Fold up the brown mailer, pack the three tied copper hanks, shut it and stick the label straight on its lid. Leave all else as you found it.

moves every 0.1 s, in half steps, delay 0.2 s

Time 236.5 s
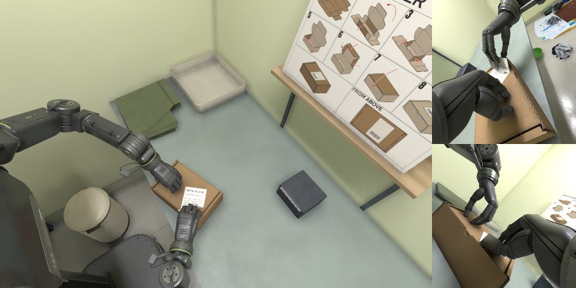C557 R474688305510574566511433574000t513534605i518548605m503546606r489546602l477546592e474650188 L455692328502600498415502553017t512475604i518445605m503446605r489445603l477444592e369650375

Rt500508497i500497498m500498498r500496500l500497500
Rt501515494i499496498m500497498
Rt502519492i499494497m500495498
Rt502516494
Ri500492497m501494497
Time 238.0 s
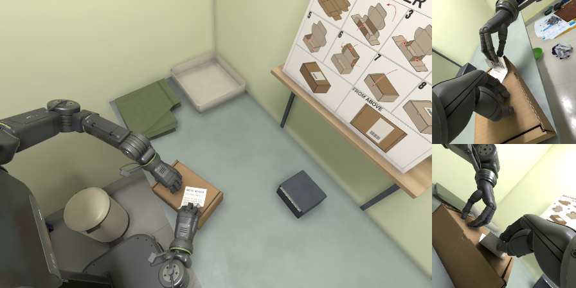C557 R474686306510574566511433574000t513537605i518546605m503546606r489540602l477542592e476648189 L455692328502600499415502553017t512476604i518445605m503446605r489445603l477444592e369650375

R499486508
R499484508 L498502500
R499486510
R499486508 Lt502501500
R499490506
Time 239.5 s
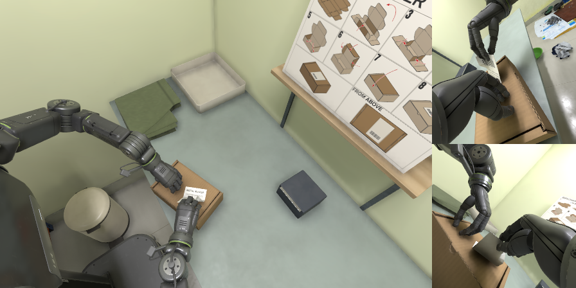C557 R474680309510574566511433574000t513537605i518546606m503546606r489540602l477542592e480645191 L455692328502600499415502553017t514475605i518445605m503446605r489445603l477444592e369650375

R500476500 Lt499504500
R500476502 L498500500t498503500
R500478504t501513494i498490496m500494497 L493486505t498503501
R499476508 L489470513
R499476508 L481460532t499500500
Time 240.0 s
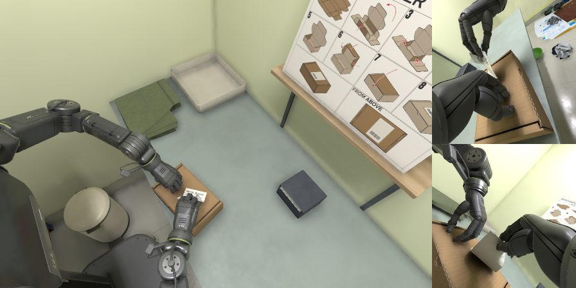C557 R475675309510574566511433574000t513538605i518546606m503545605r489540602l477542592e482642192 L455692328502600499415502553017t514476604i518445605m503446605r489445603l477444592e369650375

R497474510 L477456554500498500500
R499470512 L473456572500496500500t500498500
R499466514 L473458580t500499500
R501466516 L472460584500496500500
R498468518502504500500 L475460580500496500500
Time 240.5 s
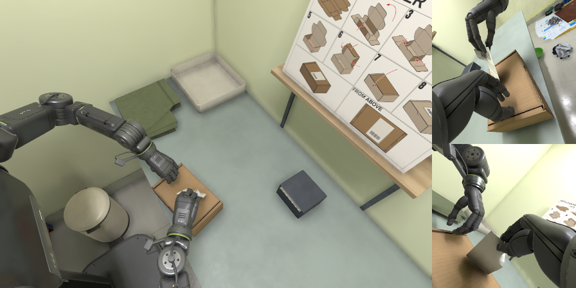C557 R475670312510574566511433574000t513537604i517546605m503544605r489540602l477542592e485639194 L452684337502600498414502551018t513476605i518445605m503446605r489445603l477444592e362642380

R492478517506514497500e506512525 L481472556
R486488517512528495500e491540529 L489484529
R484496517517538493500
R482498516521542492500
R482500516521542492500
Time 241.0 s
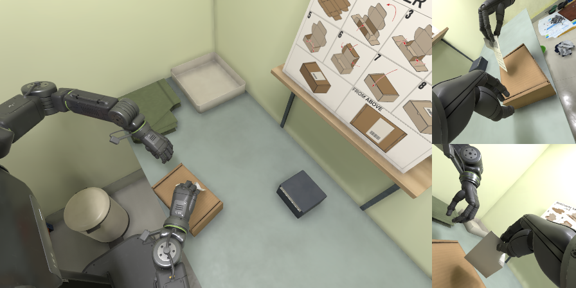C557 R474665316518571568517430570000t513537604i517546605m503544605r489540602l477542592e485643199 L448678350502600498413503550017t513476604i518445605m503446605r489445603l477444592e356636383

R480502516521544492500
R480504516521544492500
R480502516519542492500e450574560
R485502511512530495500t500514495m501495498
R491500505
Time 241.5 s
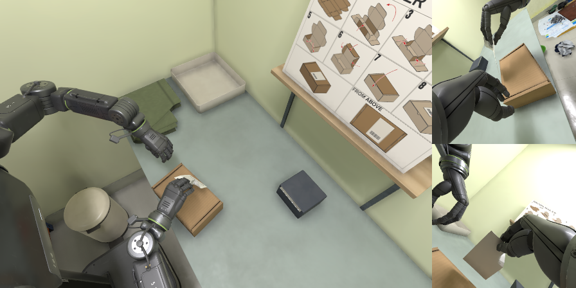C557 R472665320543560568531420551000t513537604i517546605m503544605r489540602l477542592e475660210 L448678350502600498413502550017t513476604i518445605m503446605r489445603l477444592e356636383

hold
hold
hold
hold
R499510492498502496500
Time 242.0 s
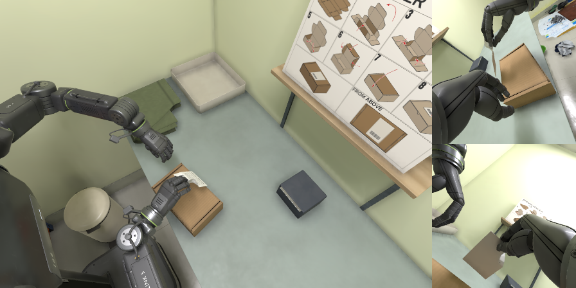C557 R471665321551556565535417544000t513537605i517546606m504545606r489540602l477542592e473663213 L448678350502600498413502550017t513476604i518445605m503446605r489445603l477444592e356636383

R499520488497504494500
R500528482495504493500
R500530482495504493500
R499530484494504495500
R499526488496504496500
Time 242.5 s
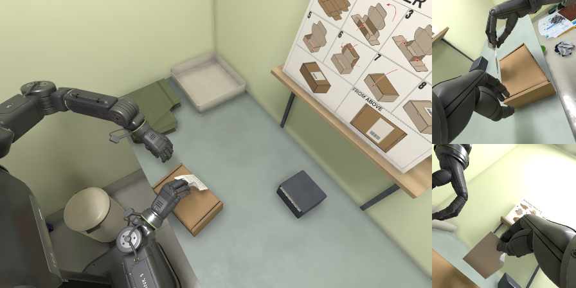C557 R471669319554556563533417546000t513537605i517546606m504545606r489540602l477542592e472664211 L448678350502600498413502550017t513476604i518445605m503446605r489445603l477444592e356636383

R497522492
R495520491
R491520489
R489520487
R487518487
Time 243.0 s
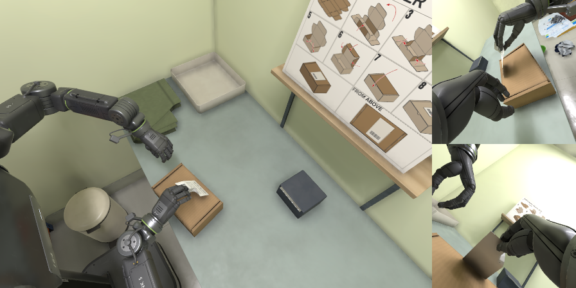C557 R470675317556556561532417547000t513537605i517546606m504545606r489540602l477542592e470665210 L448678350502600498413502550017t513476604i518445605m503446605r489445603l477444592e356636383

R487518487
R491512489e500500498
R495506493
hold
hold
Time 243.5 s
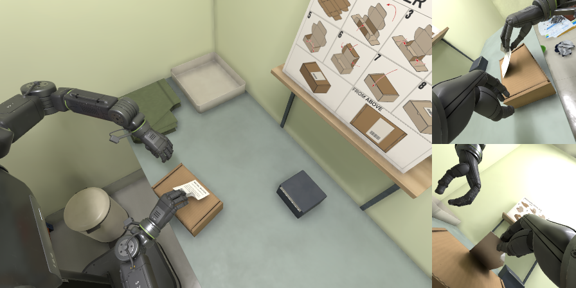C557 R468678315556556561532417547000t513537605i517546606m504545606r489540602l477542592e469666208 L448678350502600498413502550017t513476604i518445605m503446605r489445603l477444592e356637383

hold
hold
hold
R500500496
hold
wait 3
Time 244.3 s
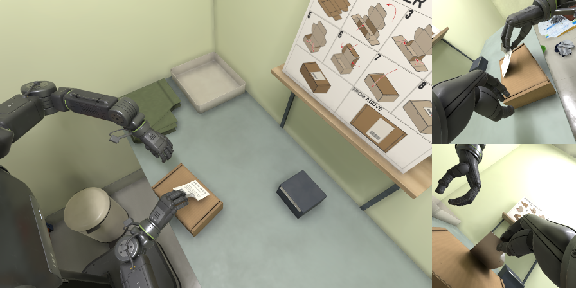C557 R468678314556556561532417547000t513537605i517546606m504545606r489540602l477542592e469666208 L448678350502600498413502550017t513476604i518445605m503446605r489445603l477444592e356637383

R495508493 L522502476500504500500
R491518489 L546506454500506500500e561520494
R489528487 L564510436502510500500
R489532487 L571512430502512500500
R491532489 L571512430502512498500
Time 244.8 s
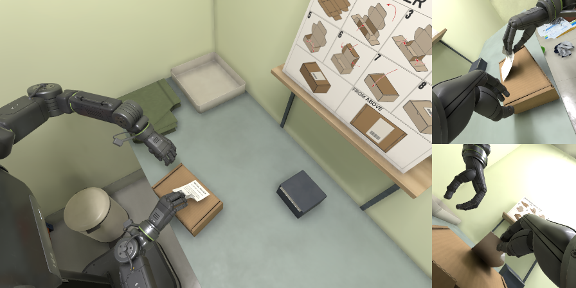C557 R467681313556556561532418547000t513537605i517546606m504545606r489540602l477542592e468666207 L454679344502600498415502552017t513476604i518445605m503446605r489445603l477444592e364639382

R491534491 L571510430500512498500
R491534493 L569510430500510498500
R493532493 L569510430500510498500
R495522493 L564514436500510500500
L557520443500510500500
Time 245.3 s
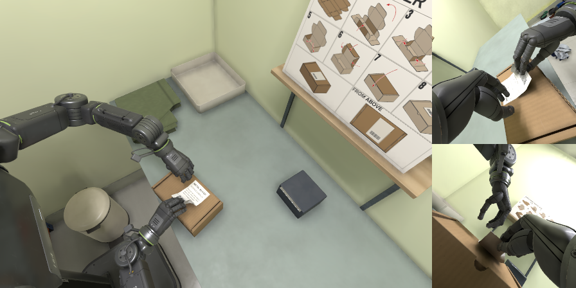C557 R465688312556556561532417546000t512537605i516546606m504545606r489540602l477542592e465668207 L469682330502600499420502559017t513476604i518445605m503446605r489445603l477444592e383645375

L540534459
L520546476500504498500
L507542489
L500530496
L498520498
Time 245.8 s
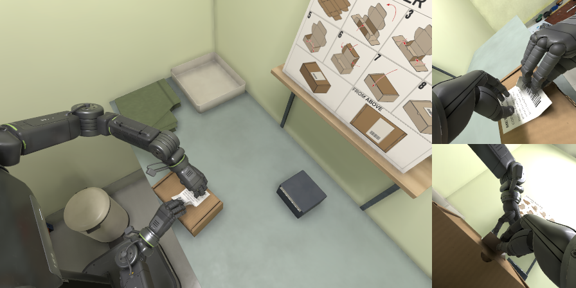C557 R465689311556556561532417547000t513537605i516546605m504545606r489540602l477542592e465668206 L477689322501600498423502563017t513476604i518445605m503446605r489445603l477444592e392649369

L498516498
hold
hold
hold
L498508500
